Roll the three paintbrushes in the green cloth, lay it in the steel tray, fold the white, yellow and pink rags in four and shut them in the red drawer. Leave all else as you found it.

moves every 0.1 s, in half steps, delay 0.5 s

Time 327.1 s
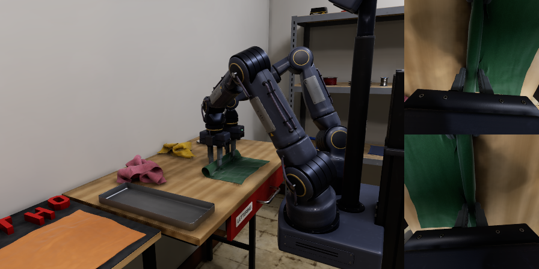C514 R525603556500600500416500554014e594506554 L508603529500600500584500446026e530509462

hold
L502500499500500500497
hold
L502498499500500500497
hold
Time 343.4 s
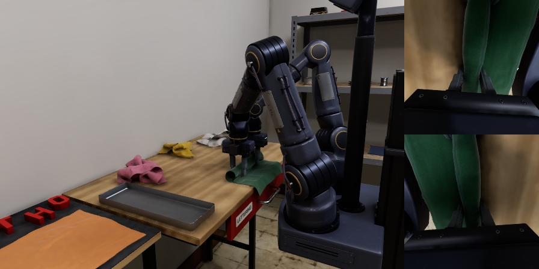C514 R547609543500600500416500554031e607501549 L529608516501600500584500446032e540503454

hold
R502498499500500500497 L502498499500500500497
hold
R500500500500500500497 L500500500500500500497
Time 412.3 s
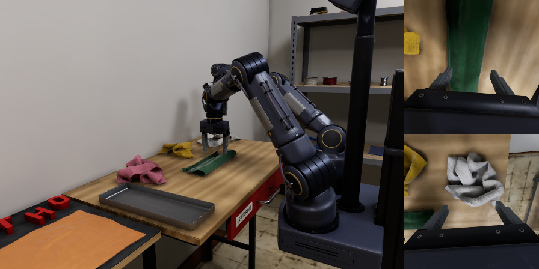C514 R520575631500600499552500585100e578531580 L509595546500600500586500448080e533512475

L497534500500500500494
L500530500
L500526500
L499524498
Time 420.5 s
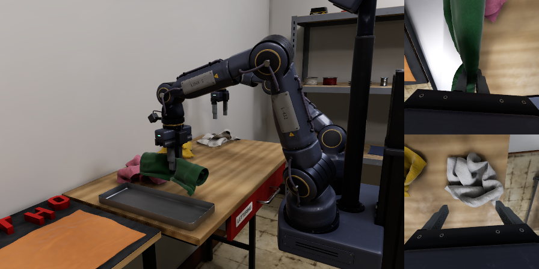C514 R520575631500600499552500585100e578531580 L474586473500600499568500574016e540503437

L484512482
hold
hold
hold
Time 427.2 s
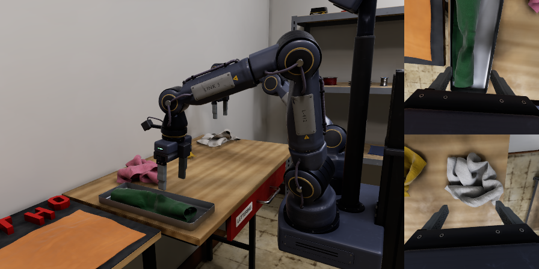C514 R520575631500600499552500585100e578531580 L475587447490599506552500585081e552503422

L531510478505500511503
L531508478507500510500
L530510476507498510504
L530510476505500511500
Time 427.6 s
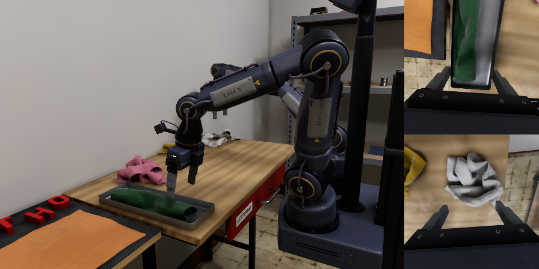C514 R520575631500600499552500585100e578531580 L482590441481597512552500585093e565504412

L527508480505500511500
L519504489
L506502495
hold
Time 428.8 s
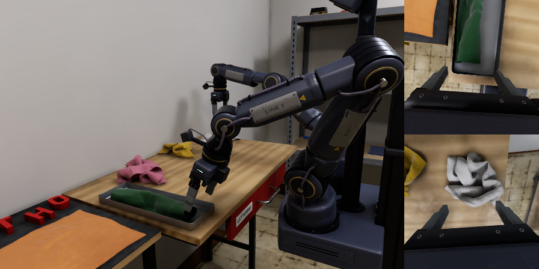C514 R520574630500600500552500585100e578531580 L491593434469593518551500586100e579509403

L454498526493500488494
L453504527493500490500
L451510528493500490494
L452518530495500489500
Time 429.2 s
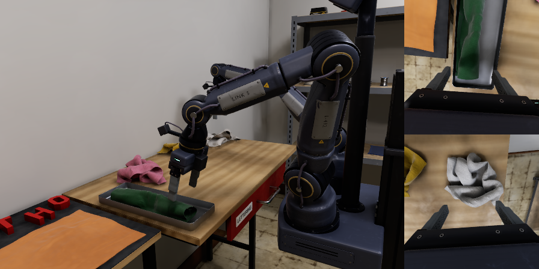C514 R520575631500600500552500585100e578531580 L479590441481597511552500586082e559503416

L454524529495500489494
L463526520493500490500
L475526513494500492500
L488526507496500495500
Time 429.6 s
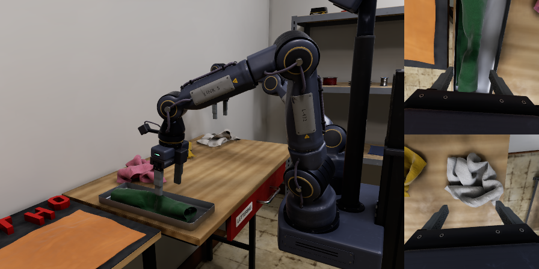C514 R520575631500600500552500585100e578531580 L470590446489599506552500586076e548502426

L497528502
L502528499
L503530498501500502497
L502528499
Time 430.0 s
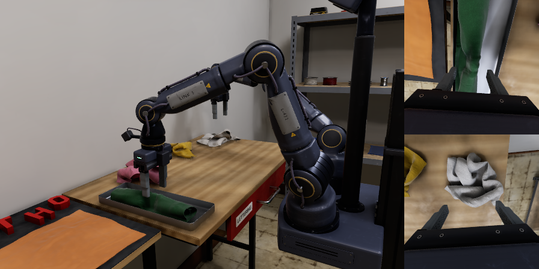C514 R520575631500600500552500585100e578531580 L460595452498600501552500586064e533506438

L502524499
L503518500500500500497
L503512500500500500497
hold
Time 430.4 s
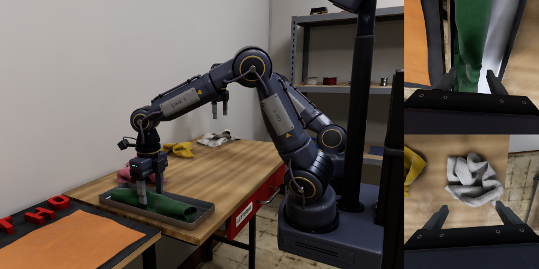C514 R520575631500600499552500585100e578531580 L458601453500600500552500586064e528508442

hold
L502498499500500500494
hold
L502500499500500500494
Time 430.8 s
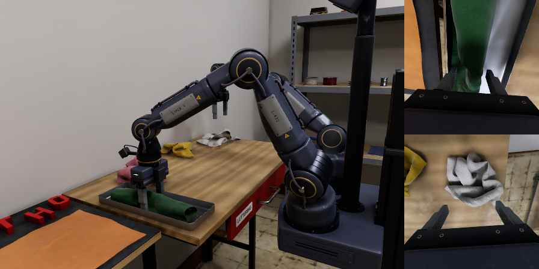C514 R520575631500600499552500585100e578531580 L458607453500600500552500586061e526509442

hold
L502498499500500500495
hold
hold
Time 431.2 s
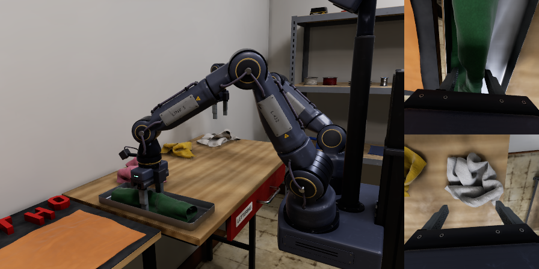C514 R520575631500600499552500585100e578531580 L458607453500600500552500586055e526509443

L500498500500500500494
hold
L503500500500500500494
hold
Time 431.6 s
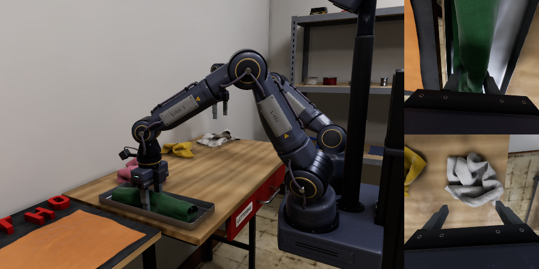C514 R520575631500600499552500585100e578531580 L458608452500600500552500586044e526510443

L502498499500500500494
hold
L502498499501500502494
hold
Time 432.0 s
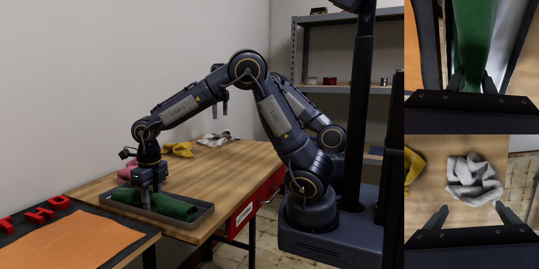C514 R520575631500600499552500585100e578531580 L458607453500600500552500586038e526510443

L502498499500500500494
hold
L502500499500500500494
hold
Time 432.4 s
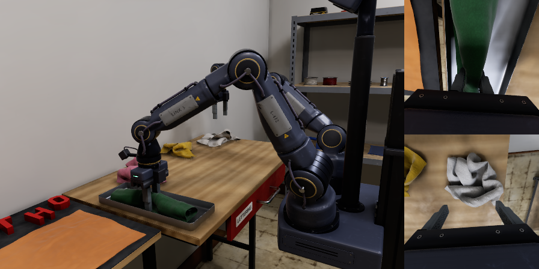C514 R520575631500600499552500585100e578531580 L458607452500600500552500586026e526510443

L503500500500500500494
hold
hold
hold
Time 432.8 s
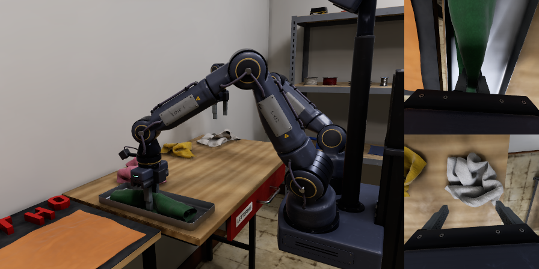C514 R520575631500600499552500585100e578531580 L458607452500600500552500586016e526509443

L503478500
L503456500
L504446502
L505450504
L505456506
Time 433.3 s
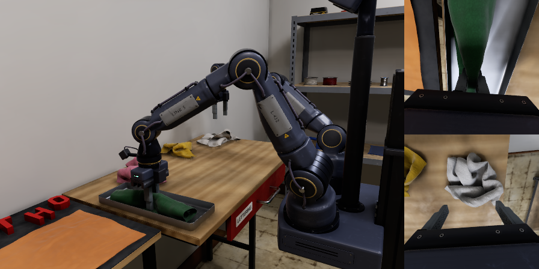C514 R520575631500600499552500585100e578531580 L458607453500600500552500586015e526509443

L509462509
L513466515500508500500
L520468525500514500500
L530472538500516500500
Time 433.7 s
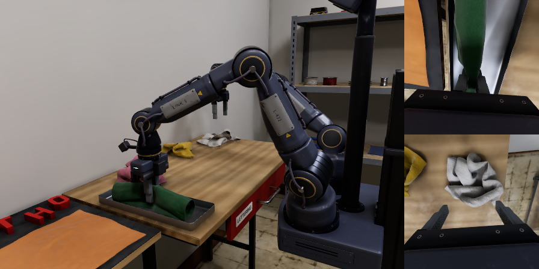C514 R520575631500600499552500585100e578531580 L459600453500600500552500586015e529508441

L540474548500518500500
L547474557500518500500
L548480562500518500500
L548486562500518500500
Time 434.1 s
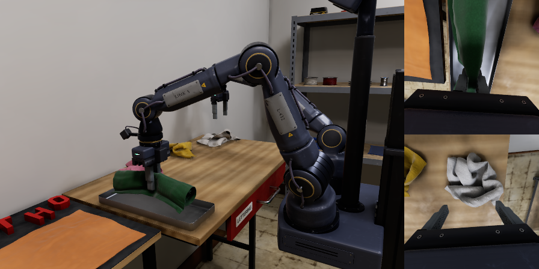C514 R520575631500600499552500585100e578531580 L461592455500600500554500584015e533506439

L542490558500518500500
L537494555502522499500
L534496557502528499500
L532500554500530500500
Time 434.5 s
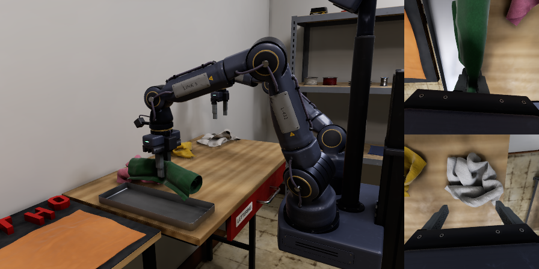C514 R520575631500600499552500585100e578531580 L468586465500600500564500577015e538504438

L530500552500530500500
L530500555500530500500e499500526
L527500554500530500500
L527500554500530500500
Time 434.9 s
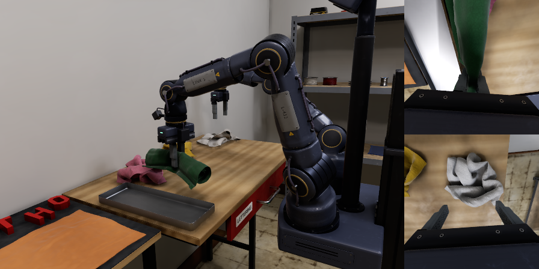C514 R520575631500600499552500585100e578531580 L477584478500600500575500566015e541503438

L527502554502530499500
L526502556503530500500
L526502556500532500500
L526502556500532500500
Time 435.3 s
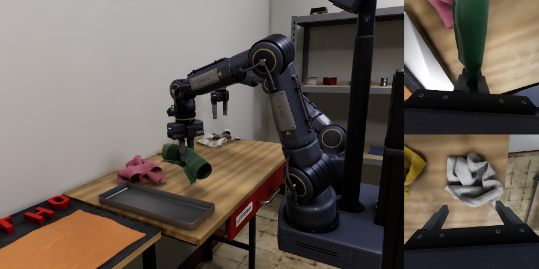C514 R520575631500600499552500585100e578531580 L484584490500600500588500548015e541502442

L523502555500530500500
L520502555501530502500
L519502553501530502500
L519504553502530499500
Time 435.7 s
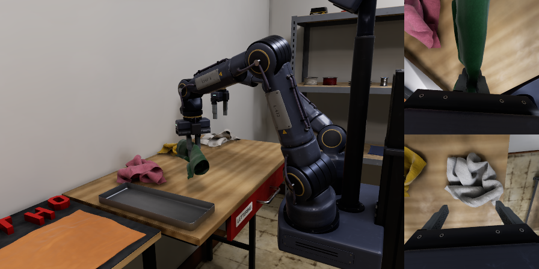C514 R520575631500600499552500585100e578531580 L489585503500600500596500527015e540503447

L517506554502530499500
L511510559500528500500
L505516568500526500500
L495526578500524500500
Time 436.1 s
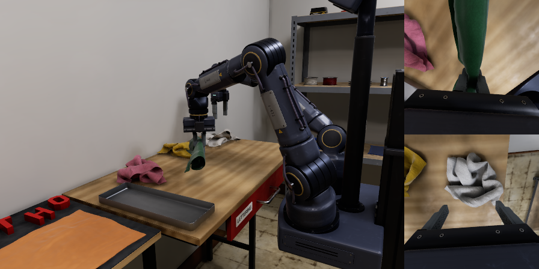C514 R520575631500600499552500585100e578531580 L494586515500600500600500503015e538504454

L486534582501526502500
L481540579501526502500
L480542571503526500500
L483538555503524500500
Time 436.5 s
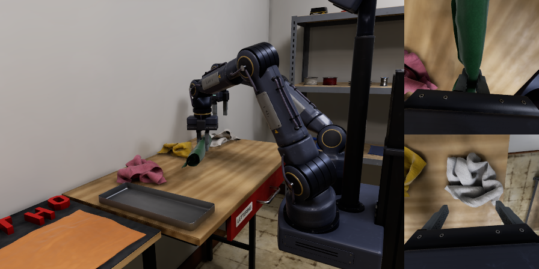C514 R520575631500600499552500585100e578531580 L497587528500600500598500481015e535507462

L488534534501522502500
L498528514501514502500
L504524502
L508520494
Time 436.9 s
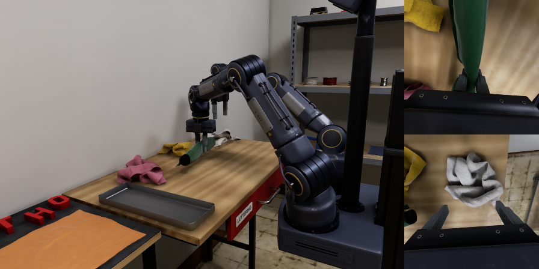C514 R520575631500600499552500585100e578531580 L495595545500600499593500462015e530515478

L510516490500500500500
L512512489
L513508491
L516506488
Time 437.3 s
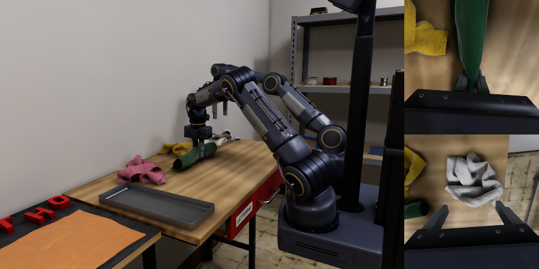C514 R520575631500600499552500585100e578531580 L492603554500600500586500449015e526522486

L516502488
L510500493
hold
hold
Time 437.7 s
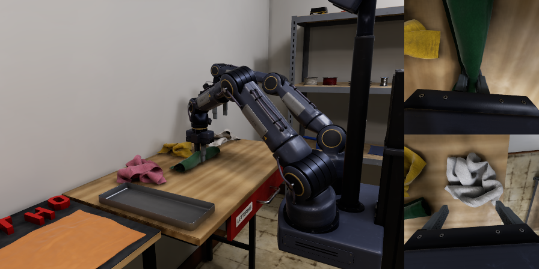C514 R520575631500600499552500585100e578531580 L494607553500600500586501448015e526522486

hold
hold
L500498497
hold
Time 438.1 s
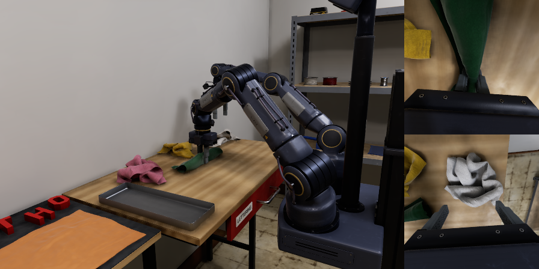C514 R520575631500600499552500585100e578531580 L497608551499600500586501448015e527520484

hold
R500498490501486502495 L500498497500500500505
R500500483501474502500 L500500497500500500510
R501502477500470500494 L500498497500500500508
R498504477500470500500 L500500497500500500519
R497504475500468500500
R496504474500468500494 L502498499500500500521
R496506474500470500500
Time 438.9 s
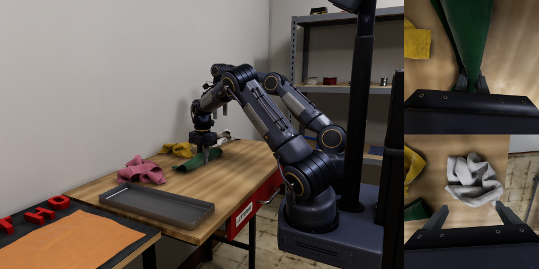C514 R520575630500600500546500589100e579529579 L497608551500600500586500448015e527520484

R496508474500470500494 L502496499
R494506472500470500500 L500488497
R493506470500468500494 L500474497e509494499
R493508470500468500500 L502458499
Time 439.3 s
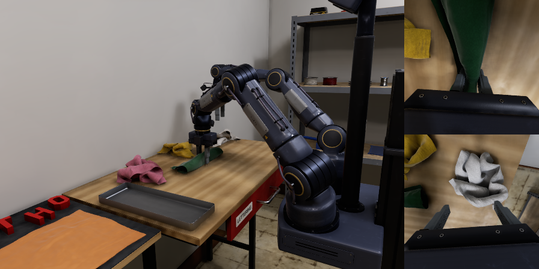C514 R520576626500600500527500596094e581526578 L497608551500600500586500448023e527520484

R493510470500470500494 L502450499
R492510469501470502500 L502454499
R491510467500468500494 L500466497500500500495
R490510465500468500500 L494478492
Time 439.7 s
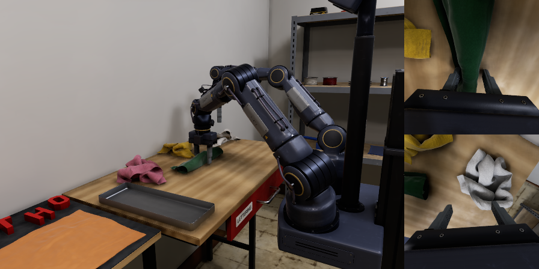C514 R518578620500600499505501600082e583524576 L497607551500600500586500449046e527520484

R488514464500468500494 L484490485500500500494
R489514461500468500500 L468494474
R488516459500468500494 L456494463
R486516461500466500500 L444496454500500500494
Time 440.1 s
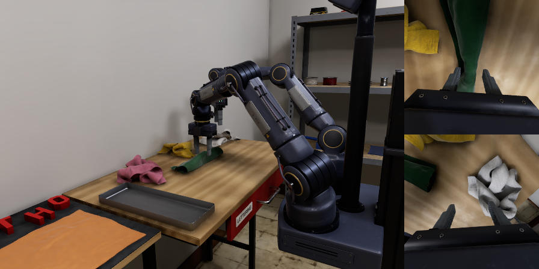C514 R516580614500600500481500598070e584521574 L497598551500600500586500449046e529518482

R486516461500468500494 L437498447
R484520457500468500500 L426496440500500500494
R483520456501468502494 L428496441
R483520453498468501500 L453498460
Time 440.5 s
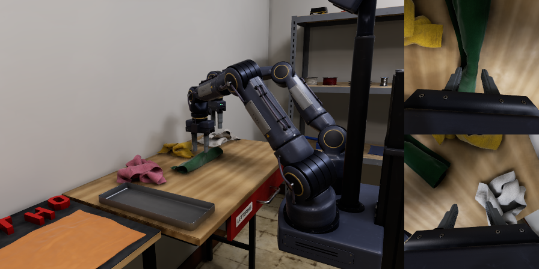C514 R514583607500600500458501591058e584520573 L493595548500600500586500448040e528517480

R483522453498466501494
R484524455500468500500
R483522456500470500494
R489512471500482500500 L502500499500500500497
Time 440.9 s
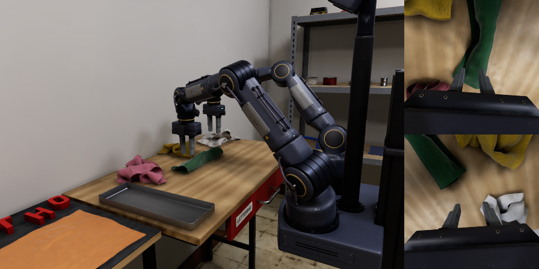C514 R510587598501600500436501577046e583520571 L479594537500600500586500448028e523518474

hold
hold
hold
hold
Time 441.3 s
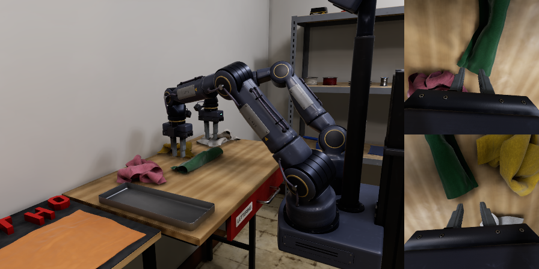C514 R506593588500600500419501559034e581520570 L473594532500600500586500448028e521519472

R502498499500500500497
hold
hold
R489512498 L488510504
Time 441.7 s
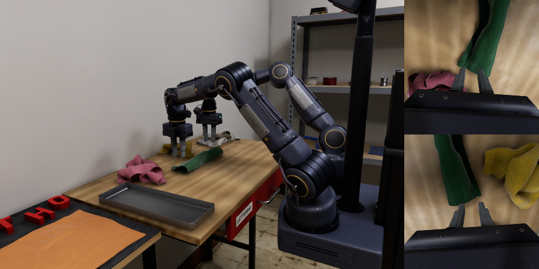C514 R505594585500600499415501552028e580521569 L473594532500600500586500448025e521519472

R478524496 L477522509
R475530496 L475530510
R479524495 L480526507
R486522495 L486522505
R492522496 L492522503
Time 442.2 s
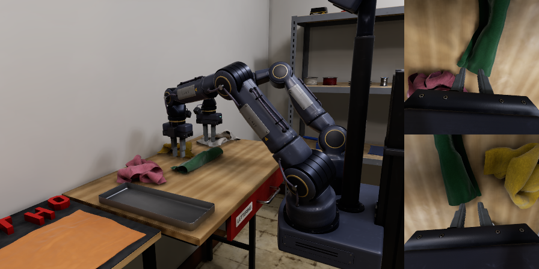C514 R505594585500600499415501552025e580521569 L473594532500600500586500448025e521519472

R496524498 L496524501
R499524498 L499524498
R502522499 L502522499
R502520499 L502518499
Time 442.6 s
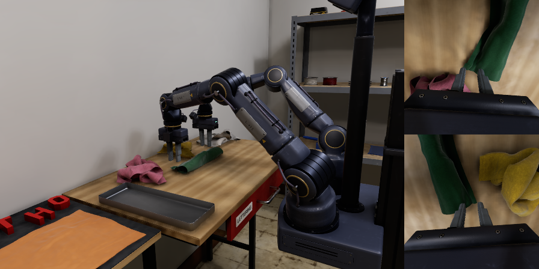C514 R500600584501600499415501552025e575525569 L468600534500600500586500448025e517523476

R502514499 L502514499
R502510499 L502510499
hold
hold
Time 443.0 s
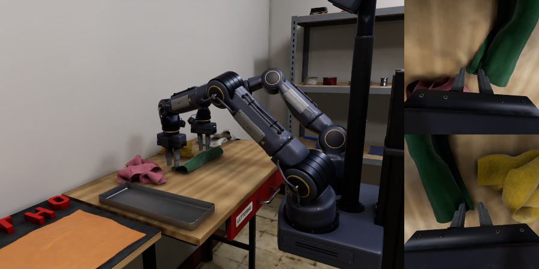C514 R498605584501600499415501552025e573527569 L466605535500600500586500448025e515526477

R502502499500500500495 L502502499500500500494
hold
hold
hold
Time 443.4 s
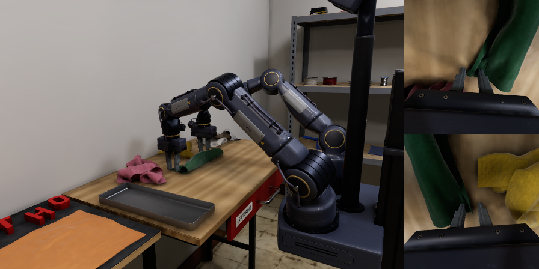C514 R498609584500600499415501552025e572528570 L466609535500600500586500448025e515526478

hold
hold
R502502499501500502494 L500502500501500502494
hold
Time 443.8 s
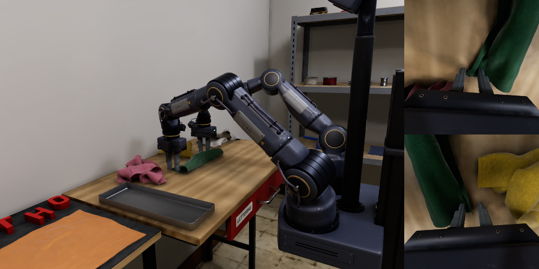C514 R498609584500600499415501552025e572528570 L466609535500600500586500448025e515526478

R502502499500500500497
R500502500500500500493
hold
R502502499500500500508
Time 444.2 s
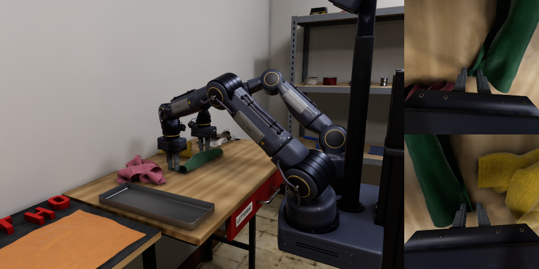C514 R498609584501600499415501552020e572528570 L467609535500600500586500448019e515527478

R502502499500500500497 L502502499500500500496
hold
R502502499500500500496 L502502499500500500496
L502502499500500500497
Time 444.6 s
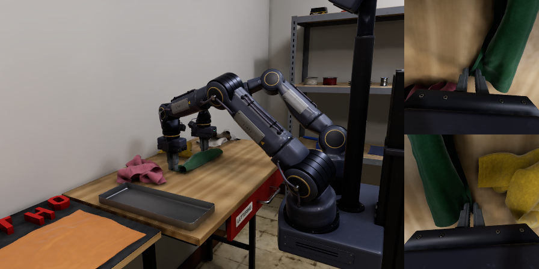C514 R498609584500600500415500552006e572528570 L466609535500600500586500448014e515526478

R502502499500500500497 L502502499500500500497
R502502499500498500497
L502502499500500500497
R503502498500500500497
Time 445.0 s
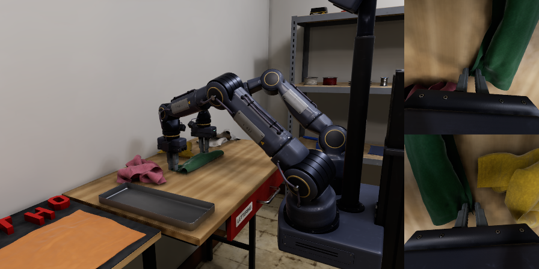C514 R498609584500600500415500552014e572528570 L466609535500600500586500448011e515526478

hold
hold
hold
R502502499500500500497 L502502499500500500504
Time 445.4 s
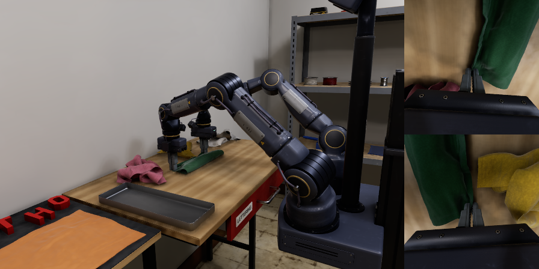C514 R498609584500600500415500552009e572528570 L466609535500600500586500448004e515526478

hold
hold
R502502499500500500504
hold
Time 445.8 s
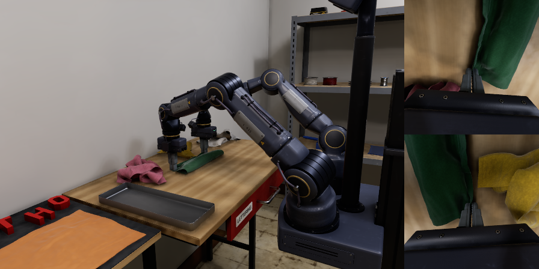C514 R498609584500600500415500552003e572528570 L466609535500600500586500448002e515526478

hold
hold
hold
hold
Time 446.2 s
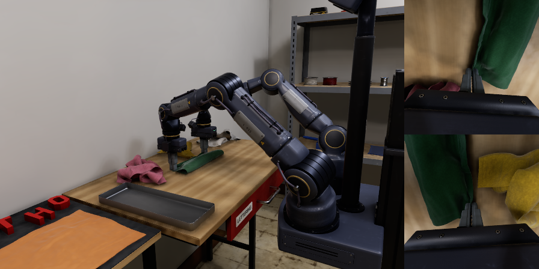C514 R498609584500600500415500552002e572528570 L466609535500600500586500448002e515526478

hold
R503478500500500503500 L503478498502500503500
R504456502502500506500 L504456495502500506500
R506444501505500506500 L504444492503500508500
R506448501505500506500 L506450491505500506500
R507452500505500506500 L507452490505500506500
R514452495505500506500 L512452486504500505500
R521454492505500506500 L517454483505500506500
R525456490502500506500 L519458481503500508500
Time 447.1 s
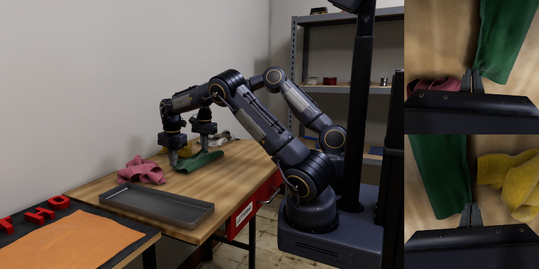C514 R499603584498600501415497552002e574525570 L467603534497600501586503448002e517524476

R526458488502500506500 L521458482503500508500
R528460487505500506500 L523458484504500505500
R528464487505500506500 L524462482504500505500
R527466486504500505500 L526466481504500505500
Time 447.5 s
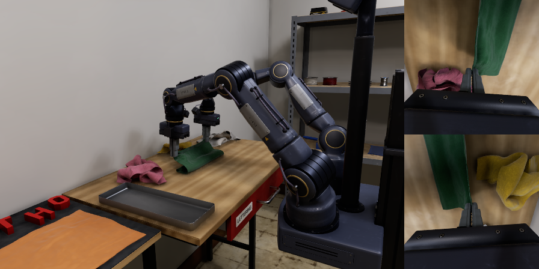C514 R501593584493600504415492552002e580520568 L468593532493600504585508449002e521518470

R528468484504500505500 L527468483502500506500
R527468486504500505500 L524468482502500506500
R522468489504500505500 L519470486504500505500
R516470491504500505500 L515470489504500505500
